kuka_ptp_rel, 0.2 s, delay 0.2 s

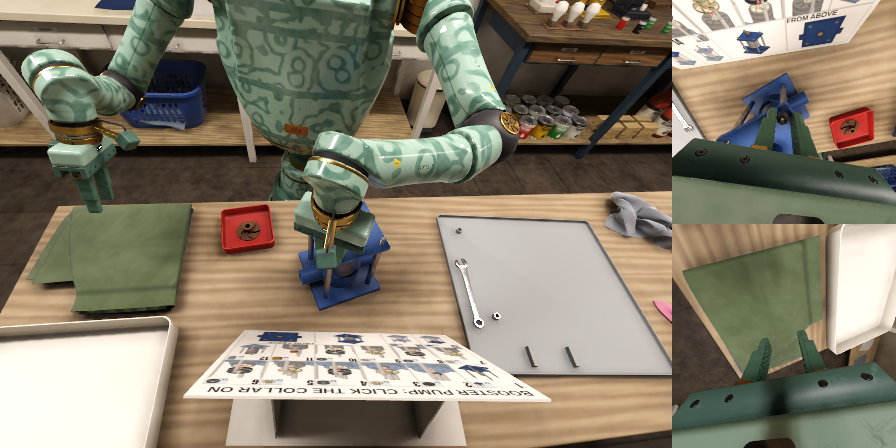R joints 22 35 -9 122 160 141 -134, 445 -315 172, 34 -2 -94, 91 25 33, 38. L joints 72 27 -67 91 116 -129 -89, 494 136 191, -1 0 -100, -23 -97 0, 21. Torso joints 390. Base. Camera 770 148 660, -59 -2 -81, -14 99 8

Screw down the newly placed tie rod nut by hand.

R: PTP_REL {A1 0.04, A2 0.06, A3 0.03, A4 0.03, A5 0.04, A6 0.06, A7 -0.02}
L: PTP_REL {A1 2.17, A2 0.62, A3 -2.95, A4 0.08, A5 0.24, A6 2.93, A7 22.29}
